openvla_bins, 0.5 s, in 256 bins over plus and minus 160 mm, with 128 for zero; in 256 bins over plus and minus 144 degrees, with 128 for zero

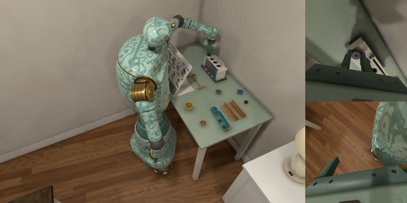R -38 475 1536, -33 58 75, 41 -62 67, 110. L 486 -408 1680, 8 63 77, 87 34 -37, 26. Base. Camera 1956, -8 -64 -77

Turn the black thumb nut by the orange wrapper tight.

128 128 128 128 128 128 255 127 128 129 132 162 170 41 128 128 128
